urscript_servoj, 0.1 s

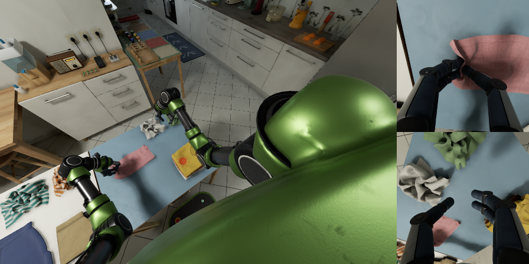R joints -1 21 97 25 -86 144, 627 -167 966, 0 -1 -100, -74 -67 0, 32, tips 0 -25 146, 12 24 147, -12 24 147. L joints 11 16 85 41 -102 92, 563 241 853, 1 0 -100, 8 -100 0, 0, tips 0 7 143, 12 -8 145, -12 -9 145. Torso joints 658. Base. Camera 91 -39 1649, 43 -31 -85, -58 -82 0
servoj([-0.0154, 0.3707, 1.6894, 0.4347, -1.5029, 2.5136]) # right
rq_move(191) # right
set_thumb([0.000, -0.025, 0.146]) # right
set_index([0.012, 0.024, 0.147]) # right
set_middle([-0.012, 0.024, 0.147]) # right
servoj([0.1901, 0.2760, 1.4865, 0.7157, -1.7824, 1.6060]) # left
rq_move(255) # left
set_thumb([0.000, 0.007, 0.143]) # left
set_index([0.012, -0.008, 0.145]) # left
set_middle([-0.012, -0.009, 0.145]) # left
set_torso([0.658])
set_base([0.000, 0.000, 0.0000])

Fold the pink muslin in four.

set_middle([-0.012, 0.023, 0.146]) # right
servoj([0.1729, 0.2781, 1.5440, 0.7168, -1.8064, 1.6721]) # left
rq_move(254) # left
set_thumb([0.000, 0.002, 0.140]) # left
set_index([0.012, -0.001, 0.142]) # left
set_middle([-0.012, -0.004, 0.143]) # left
set_base([0.000, 0.000, 0.0001])
